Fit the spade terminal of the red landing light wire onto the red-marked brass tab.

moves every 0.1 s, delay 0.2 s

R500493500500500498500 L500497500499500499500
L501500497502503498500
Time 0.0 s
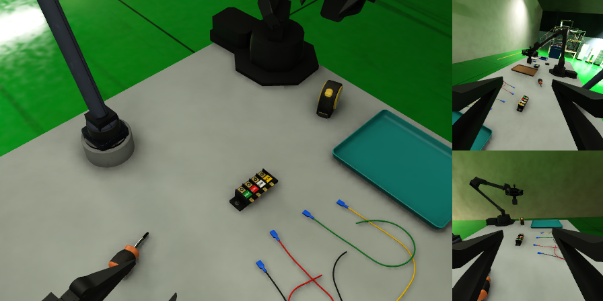C549 R478635311560508579580500440066 L542610424458508410409498542066

L501505492506508495496
L499510485512515489500
L497516478516522482493
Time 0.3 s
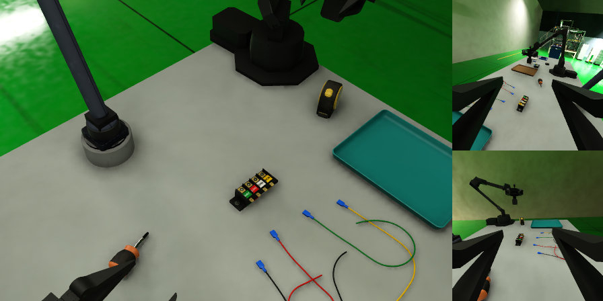C549 R478635311560508579580500440066 L542610424457508410410498543066

L494520473518526475500
L492521470517529470497
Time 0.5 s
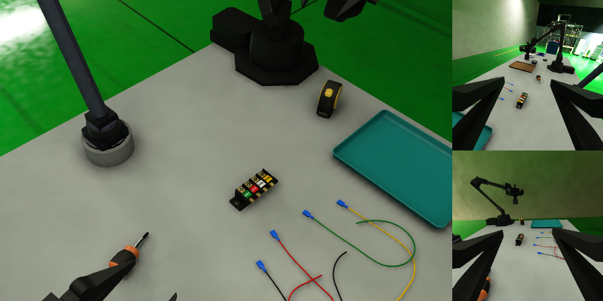C549 R478635311560508579580500440066 L541611422452514413412499548062

L491521468514529466500
L491520466510529464496
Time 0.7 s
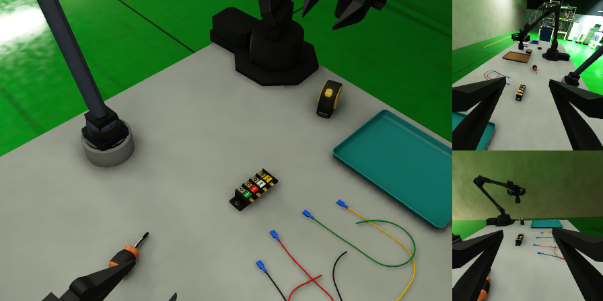C549 R478635311560508579580500440066 L541614419444528422419503559058

L492520465507528462500
L492520463504528461497
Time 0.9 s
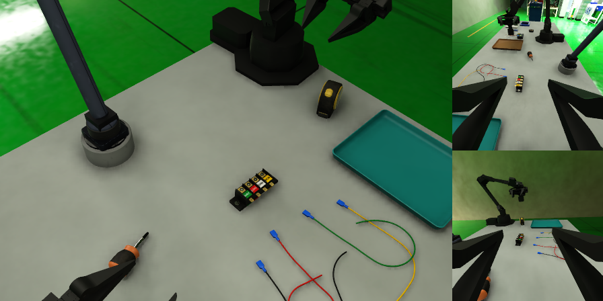C549 R478635311560508579580500440066 L539618414439545435431509572055

L492519461501528461500
L492518459498529461495
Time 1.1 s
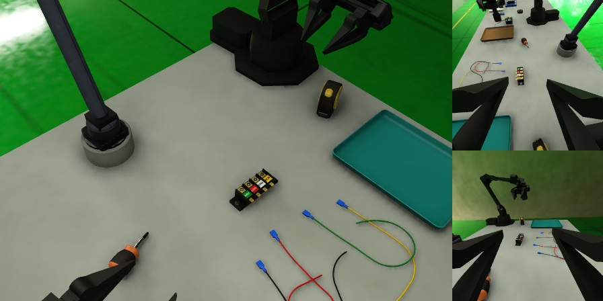C549 R478635311560508579580500440066 L538622410440559447445517582051

L491518457496529461500
L489519455494529461495
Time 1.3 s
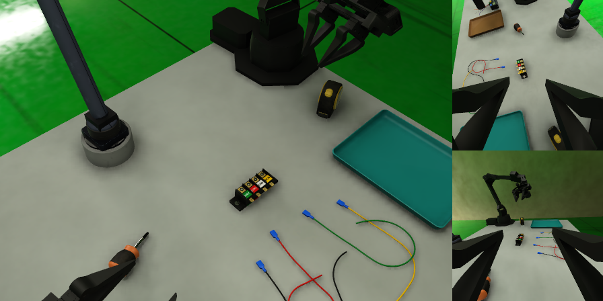C549 R478635311560508579580500440066 L537625404446572457462525589048

L488519453493529461500
L487518450491529461495
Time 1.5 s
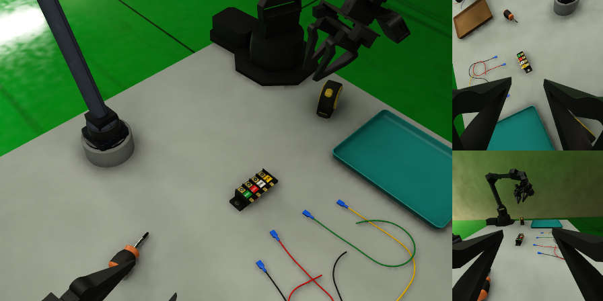C549 R478635311560508579580500440066 L535629399455582464482531593043

L486519448490529462500
L484521445490530463492
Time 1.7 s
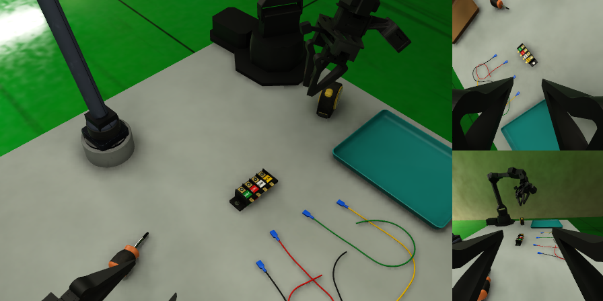C549 R478635311560508579580500440066 L534632392468589468503535594038

L483527441491531463500
L483533437491532464496
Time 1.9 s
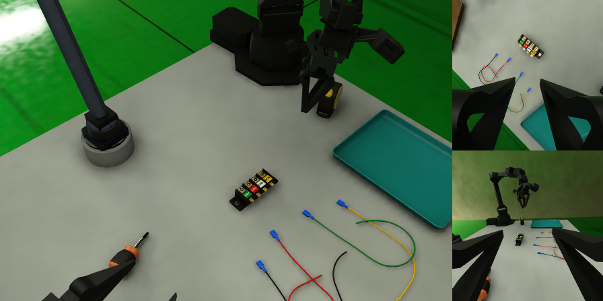C549 R478635311560508579580500440066 L532636385481593468524536590033

L482541436493532466500
L482549437495531468500
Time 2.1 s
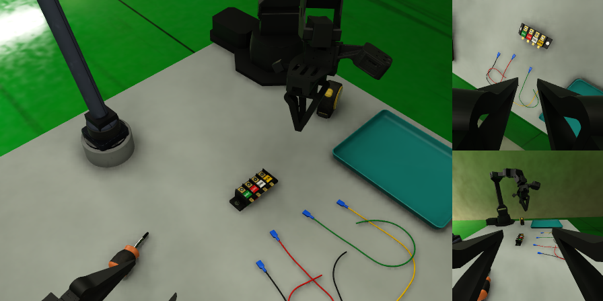C549 R478635311560508579580500440066 L530640377494594466545533583025

L482553445497527473500
L485552456499522479500
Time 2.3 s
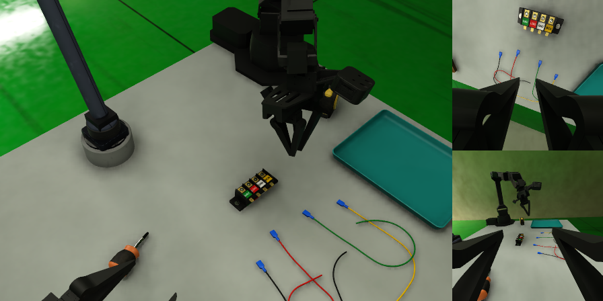C549 R478635311560508579580500440066 L528646368506593463563525573022

L489543468501515486500
L492533477502509492500
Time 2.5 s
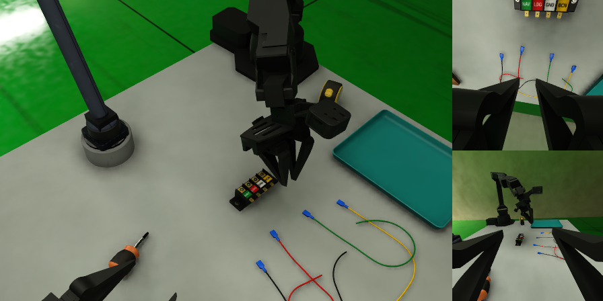C549 R478635311560508579580500440066 L525655359515591461577514562022

L495521484501505496500
L496511488500503498500
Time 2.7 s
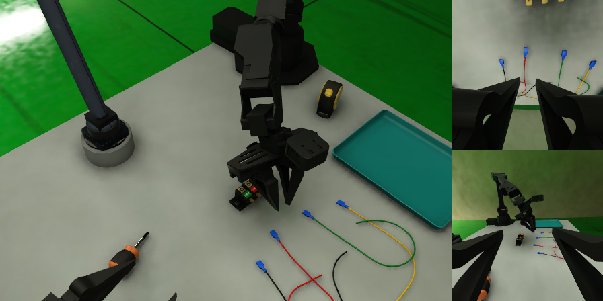C549 R478635311560508579580500440066 L524664354519590460583506555022

L497503491
hold
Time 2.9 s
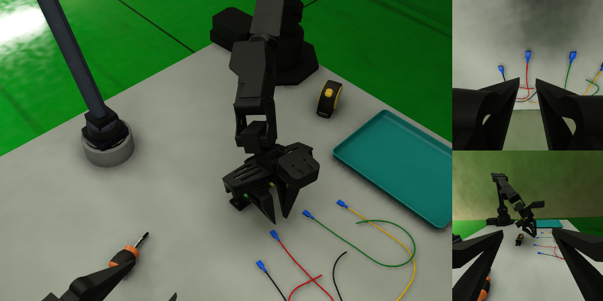C549 R478635311560508579580500440066 L523669352521590462585502552022

hold
hold
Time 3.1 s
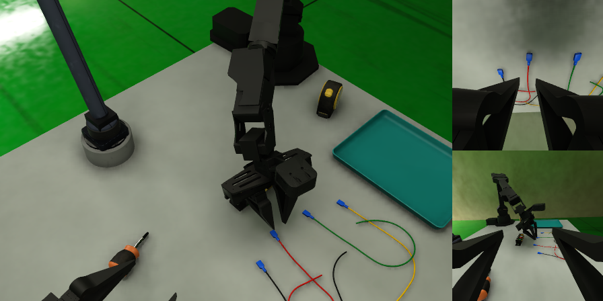C549 R478635311560508579580500440066 L523671352521590463586501552022

L498496495
L501506497500500501500
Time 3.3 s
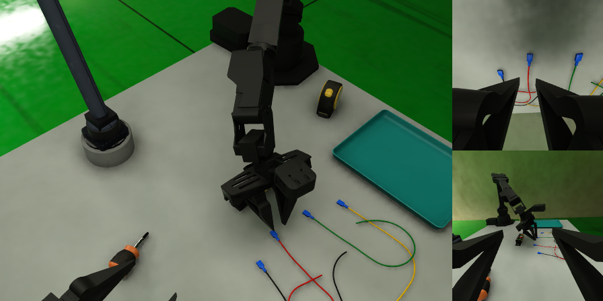C549 R478635311560508579580500440066 L523671352521590463586501552022

L503518499501500502500
L505524500502500502500
L506524499501500502500
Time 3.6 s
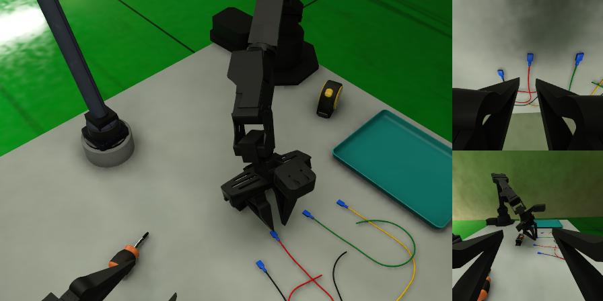C549 R478635311560508579580500440066 L523672351521590462586501551022

L505518498
L504512496500499501500
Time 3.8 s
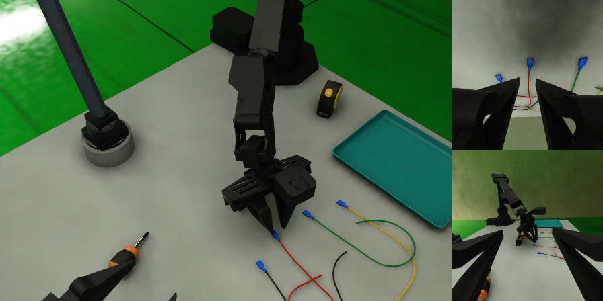C549 R478635311560508579580500440066 L523676351520591464586501551022

L503507497
hold
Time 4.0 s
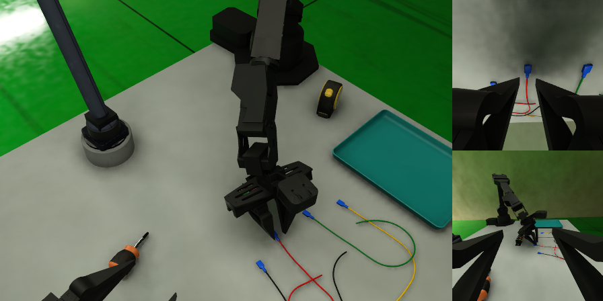C549 R478635311560508579580500440066 L524679351520591465586502552022

hold
L501485493496499501500
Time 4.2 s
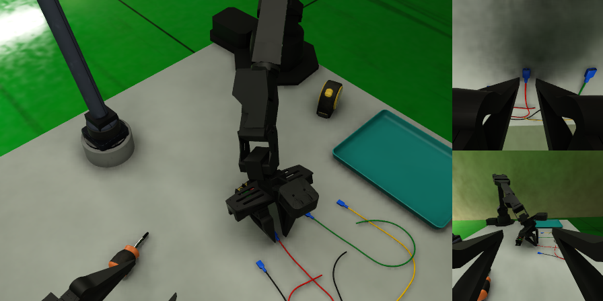C549 R478635311560508579580500440066 L524681352519592465586501552021

L500474491493499501500
L500480491494499501500
L500489491496499500500
L500492491497500500500
